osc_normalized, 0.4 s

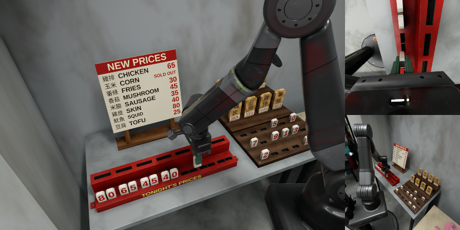R 253 358 61, 0 -1 -100, 93 36 0, 11. Base. Camera -294 399 685, 79 5 -61, 3 -100 -5

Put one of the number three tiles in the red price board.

[-0.073, 0.243, -0.068, 0.000, 0.000, 0.000, 1.00, 0.000, 0.000, 0.000]
